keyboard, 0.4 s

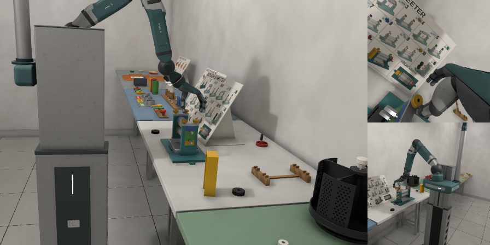R 63 363 1574, 10 99 2, 97 -11 20, 64, tips 12 7 124, 22 86 126, 4 86 125. Base. Camera 1389, 2 26 96, 100 -6 0

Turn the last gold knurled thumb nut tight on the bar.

> d12 w22 q2 x8 thumb 3 2 0 B 0 0 0.1
